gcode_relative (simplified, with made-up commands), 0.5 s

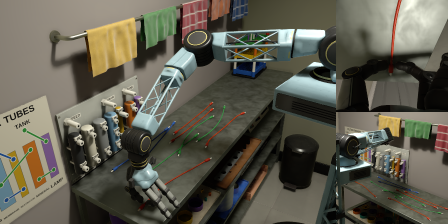R 469 600 13, -5 0 -100, -97 -22 5, 16, tips 0 -21 158, 30 125 157, 0 18 160, -30 125 157. Base. Camera -221 1161 867, 62 -64 -46, -73 -68 -4

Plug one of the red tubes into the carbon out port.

G91 G1 X0.2 Y0.1 Z-6.0 A-0.1 B-0.5 C-0.5 S15.7
